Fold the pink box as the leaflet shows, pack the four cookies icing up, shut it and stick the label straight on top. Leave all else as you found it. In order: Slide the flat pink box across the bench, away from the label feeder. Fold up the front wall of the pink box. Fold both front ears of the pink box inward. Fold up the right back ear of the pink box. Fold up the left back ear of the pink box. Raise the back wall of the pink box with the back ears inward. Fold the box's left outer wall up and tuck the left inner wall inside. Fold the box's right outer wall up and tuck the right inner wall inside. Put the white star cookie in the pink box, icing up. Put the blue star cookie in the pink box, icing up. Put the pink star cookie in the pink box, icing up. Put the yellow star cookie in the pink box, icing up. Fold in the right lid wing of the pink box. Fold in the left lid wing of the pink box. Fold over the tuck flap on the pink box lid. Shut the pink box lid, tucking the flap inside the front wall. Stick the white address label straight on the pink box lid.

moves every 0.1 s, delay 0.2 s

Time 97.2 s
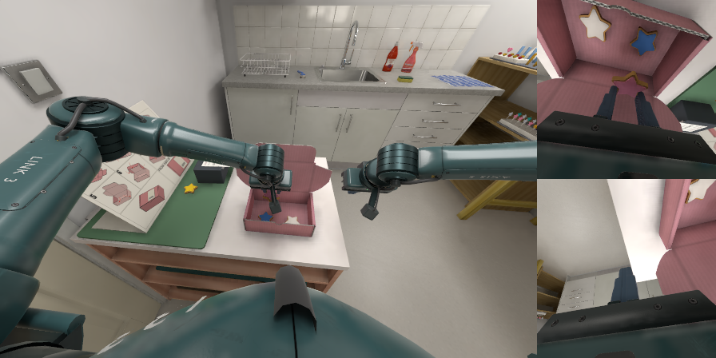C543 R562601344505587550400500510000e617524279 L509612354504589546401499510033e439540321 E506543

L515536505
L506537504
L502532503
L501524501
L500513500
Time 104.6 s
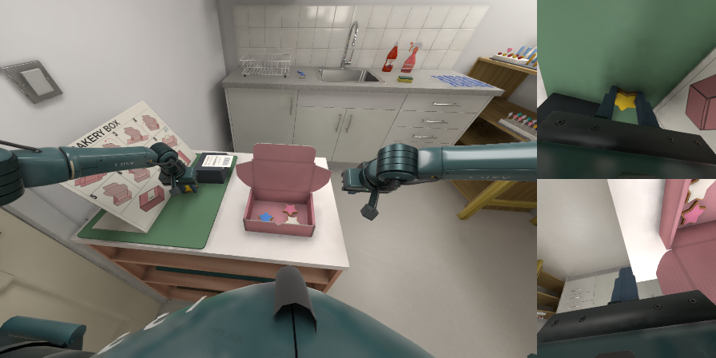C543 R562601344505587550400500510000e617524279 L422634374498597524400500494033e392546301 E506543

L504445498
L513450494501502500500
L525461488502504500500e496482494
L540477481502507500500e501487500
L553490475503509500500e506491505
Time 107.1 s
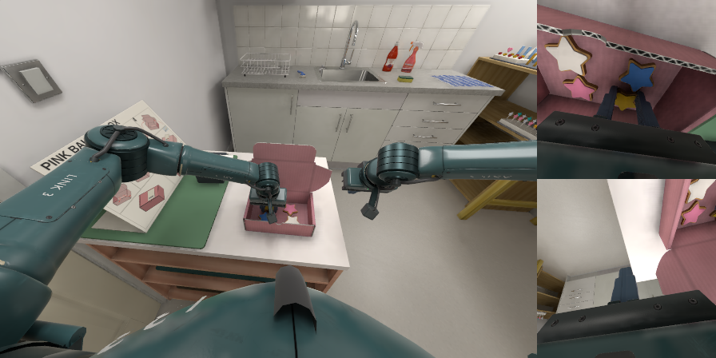C543 R562601344505587550400500510000e617524278 L501634351503597524401500511033e434549320 E506543

hold
hold
hold
L500497500
L499485499
L498472498
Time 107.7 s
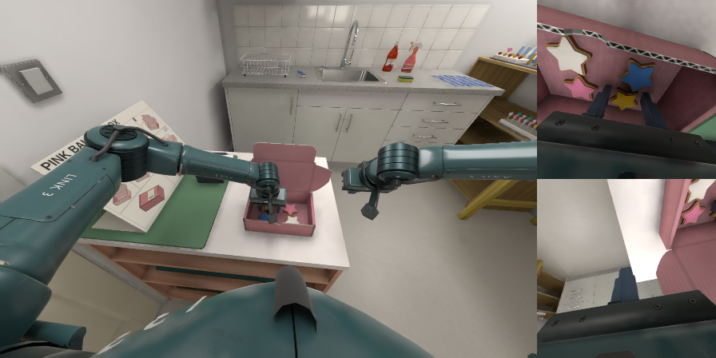C543 R562601344505587550400500510000e617524278 L501634351503597524401500511052e434549320 E506543

L494464496
L490464494501500500497
L482469494503500500500
L474477493504500500497
L467486492506500500500e467486489
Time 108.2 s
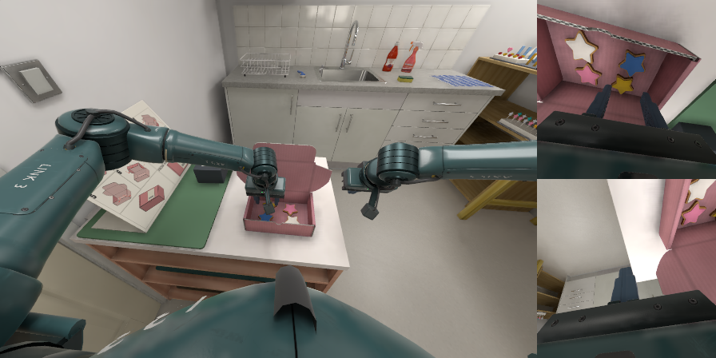C543 R562601344505587550400500510000e617524278 L499620349503597525401500511049e428541319 E506543

L464493491507500500497e466490487
L477497494
L492499498501500499497
L500501500500500500500
hold
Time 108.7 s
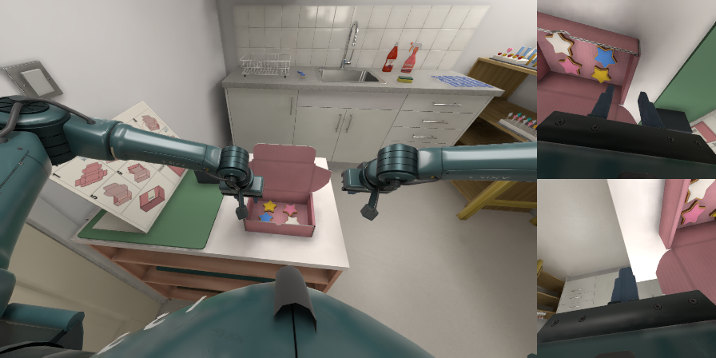C543 R562601344505587550400500510000e617525279 L484613346504594534401500511043e413536314 E506543

R499500502501499500500 L500502500
R497502512504493500500 L499512501
R495504524507487500500 L500522501
R494505530508484500500 L500527500
R493504530508484500500 L500524500500500500484
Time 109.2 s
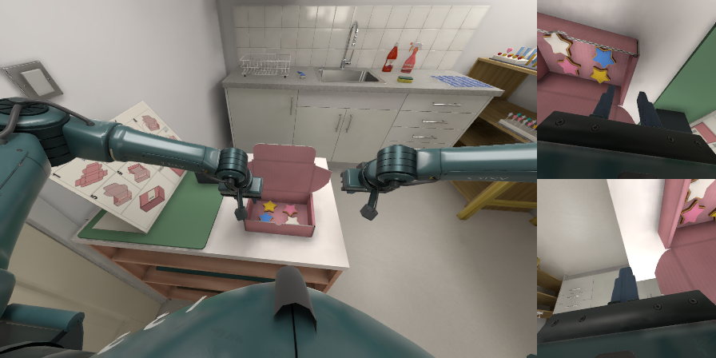C543 R561602348501585553400499503000e617526279 L483617346504594534401500511040e413538314 E506543

R494504526508485501500 L500515500
R495503522507488501500
R498502513504493500500
hold
hold
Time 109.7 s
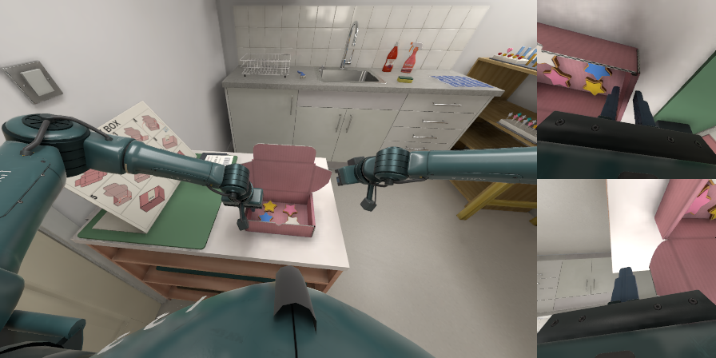C543 R558604361486577562402500479000e616529281 L483625346503594534401500511024e414542315 E506543

R500500499 L500500500500500500485
hold
hold
hold
L500501500
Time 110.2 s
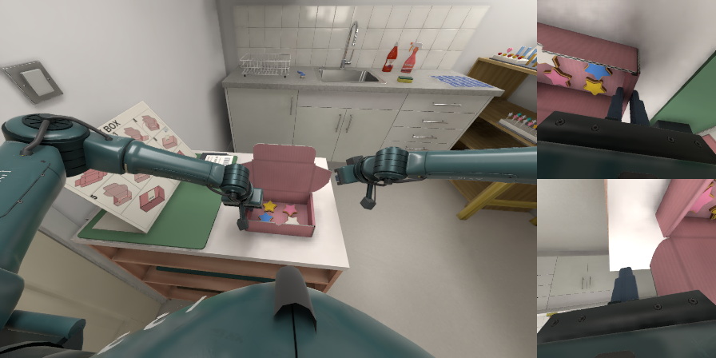C543 R557604362485577563403500476000e616530282 L483625346503594534401500511009e414542315 E506543

L500502500
L500503500
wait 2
R488500500
R477500498
R474500493500501500500
R479500488500502500500
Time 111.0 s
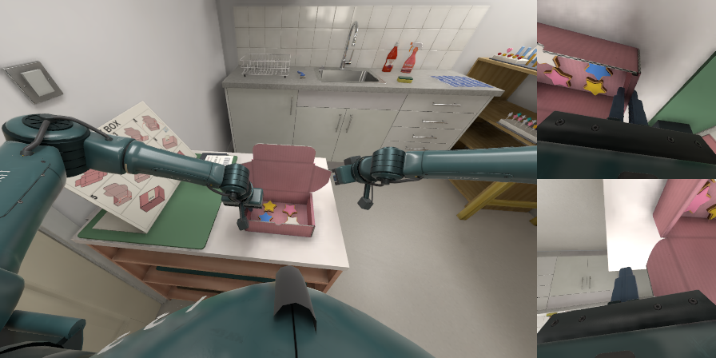C543 R553604361485577562403500476000e614530284 L483625346503594534401500511009e414542315 E506543

R481501483500505501500
R480501481500508501500
R480501482500511500500e486501513
R481501484500513500500
R482500487500514500500
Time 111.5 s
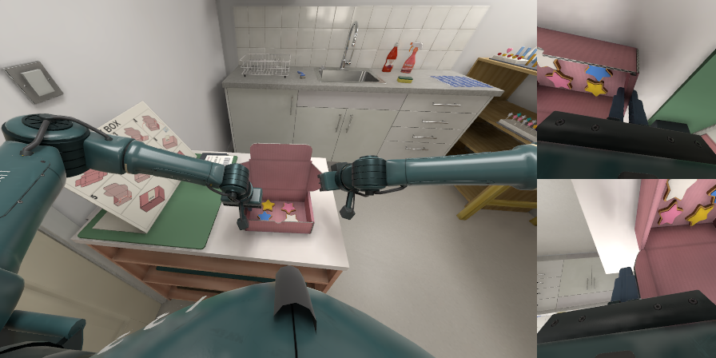C543 R544604354491576564401500487000e612532287 L483625346502594534400499509009e414542315 E506543

R481500491500514500500
R479500497500511500500
R479500504500507500500
R481500511
R482500516500501500500
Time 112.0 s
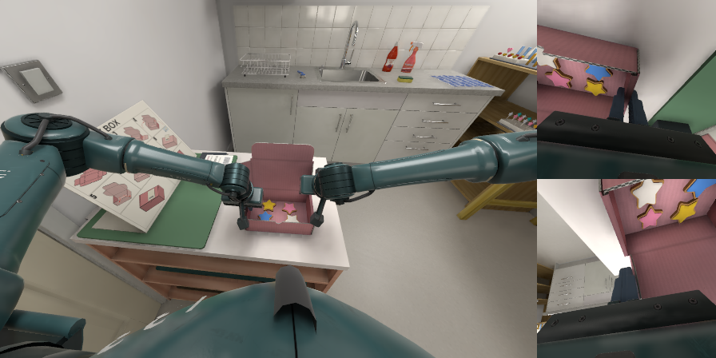C543 R533604350506576564401500510000e598533298 L483624346503594535401499510009e414542315 E506543

R486500520
R490501521
R495501520
R498500515
R502500494500500500500
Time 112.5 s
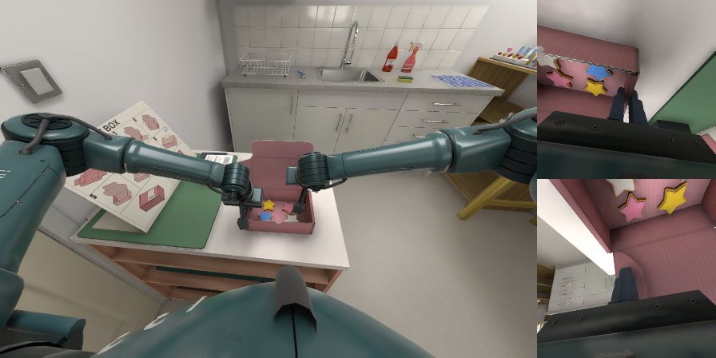C543 R527604358507576564401500511000e590534302 L483624346503594535400499510009e414542315 E506543

R505500473
R508500462
R509501462499500500510
R510504466495500500509
R510507472491500501521
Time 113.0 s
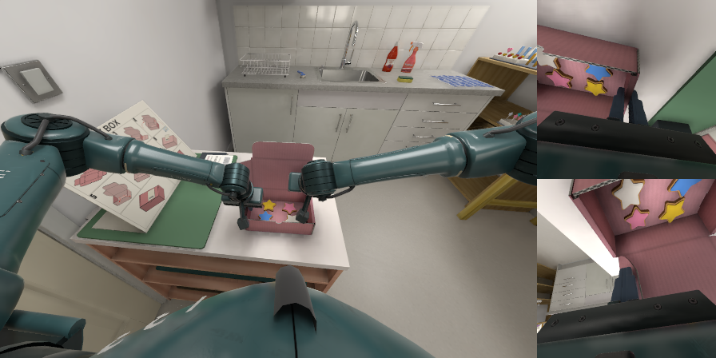C543 R530604347507577564401500511003e595533299 L483624346503594535401500510009e414542315 E506543

R509510481487500501500
R506513487484500502528
R505514491482500502500e505498497
R505513492482500502500
R503508495489500502500
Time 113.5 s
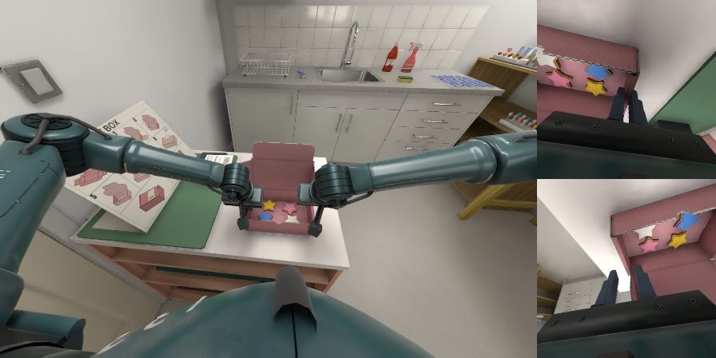C543 R533609337505588546401500511035e599533297 L483624346503594535401500511009e414542315 E506543

R500503498496500501500
hold
hold
R502511510500499500500
R502523518500498500500
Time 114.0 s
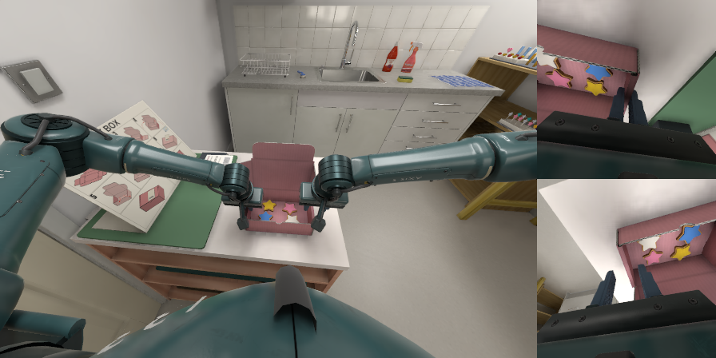C543 R534611335504594534401500511041e600533296 L483624346503594535401500511009e414542315 E506543

R502528519
R501525515500499500484 L500503500499500500517
R501516509 L499501500
R501507503500500500473 L499498500500499500524
L498487500
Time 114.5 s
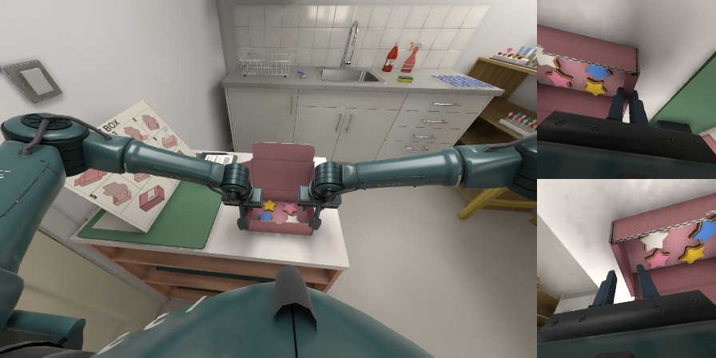C543 R535622343503594534400500509032e598539298 L483625346503594534401500511015e414542315 E506543

R500500499 L496480501501499500496
R500501500 L488475506502499500500
R500502500 L480474509504499500478
L471478514507500499500e472486484
R500503500 L467484517508502499484
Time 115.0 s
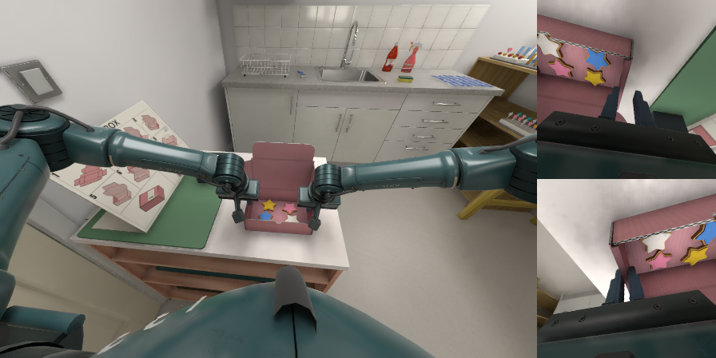C543 R535623343503594534400500509009e597540298 L478614348503593538400500509016e408537312 E506543

L472488522509505499500
L479490527510508498500
L488491532510512498500
L495493534510516498500
L500493536511518497500
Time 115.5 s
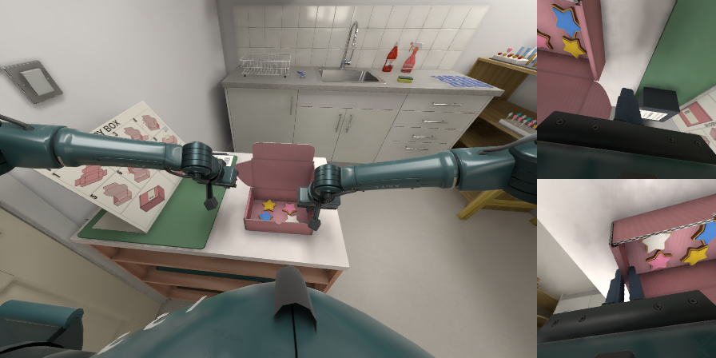C543 R535623344503594534400500509009e597541298 L466608361512585552402501520000e395535303 E506543

L501494533510517497500
L500496521507510498500
hold
hold
L501500500500500500500
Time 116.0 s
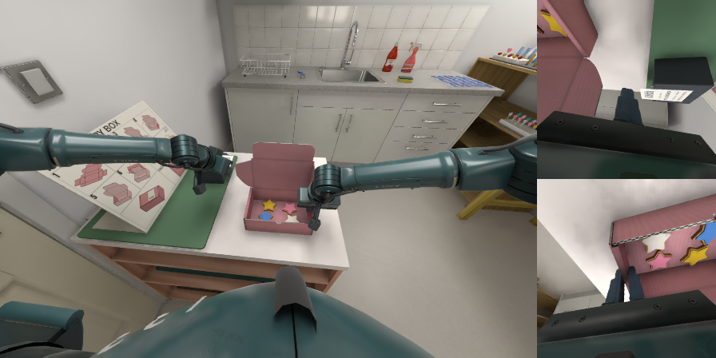C543 R535623343503594534400500509009e597541298 L466605374527576559409500542000e393536302 E506543

hold
L502501500
L512501497
L521500493
L522500488500499500500e510498508
L517501484500498500500
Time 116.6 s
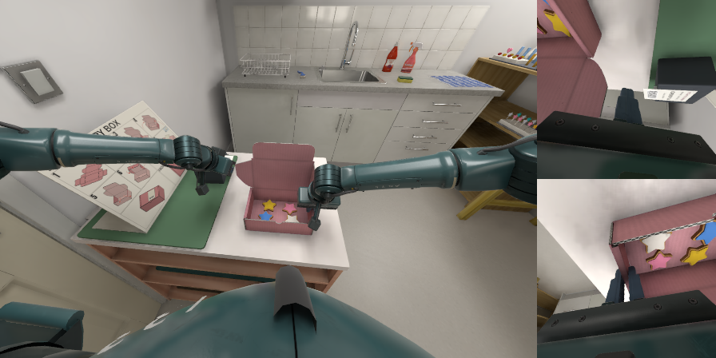C543 R535623343503594534400500509009e597541298 L470605372527576559409500542000e395537304 E506543

L515501480499495500500
R498502500500499500500 L516501478499492500500
L516502478500489500500
L515501480500487500500
L515501483500486500500
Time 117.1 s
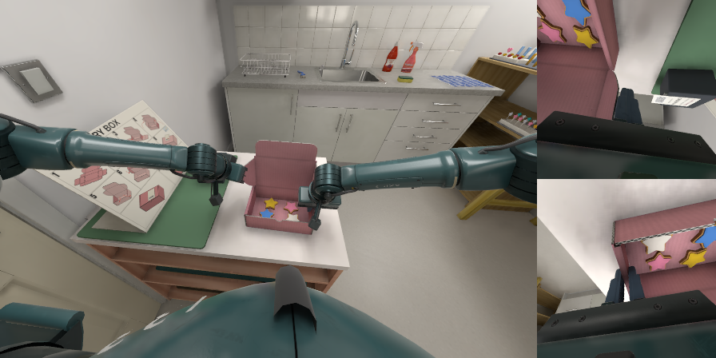C543 R536623344504594534401501510010e597540298 L478605362520576562405500531000e400537307 E506543

L516500487500486500500
L519500494500489500500
L521501500499493500500
L522500507499496500500
L521500512
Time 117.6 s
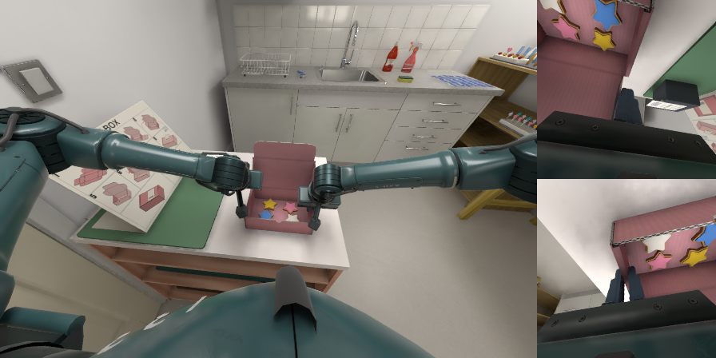C543 R535623344504594534400500509009e597540298 L486605357507576564401500511000e410539313 E506543

L518500516
L514501518
L509500518
L505500514
L497500496
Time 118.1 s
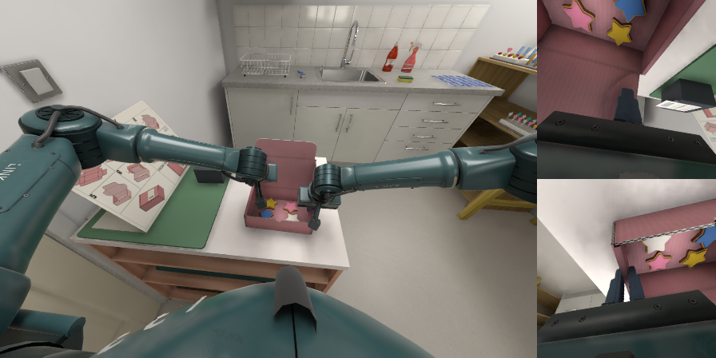C543 R535623344504594534400500510010e597540298 L495605364505577564400500508000e421540317 E506543

L490500476
L485500465
L484499464500499500500
L486494469497494499500
L490486477494488499510
